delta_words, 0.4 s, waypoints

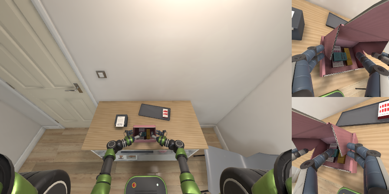R 80 900 379, -43 52 74, 89 38 25, 32, tips 0 -25 145, 12 24 146, -12 24 147. L -89 896 378, 40 53 75, 90 -36 -23, 80, tips 0 49 146, 12 -49 147, -12 -49 147. Base. Camera 1032, 0 74 67, 100 0 0

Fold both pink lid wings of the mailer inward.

R right 15 up 13 near 18 tipaway 0 close 1t500500500i500500500m500499500 L left 16 up 13 near 18 tipaway 0 open 1t500500500i500500500m500500501 B500500500
